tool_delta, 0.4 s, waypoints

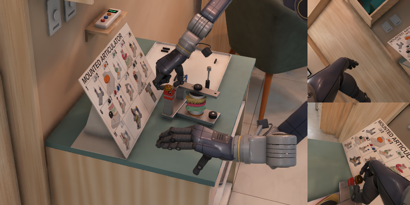R 79 937 1482, 0 100 1, -91 1 -42, 21, tips 17 22 106, 17 71 108, 6 43 74, -10 40 65, -22 40 57. L 86 776 938, -65 74 17, 72 67 -19, 96, tips 15 12 123, 21 -106 124, 4 -106 125, -13 -107 122, -28 -104 102. Base. Camera 1054, 2 56 83, 100 -3 0

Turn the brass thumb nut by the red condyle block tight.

R499503499499500456499t500500500i500500500m500500500r500500500l500500501 L499500500 B500500500
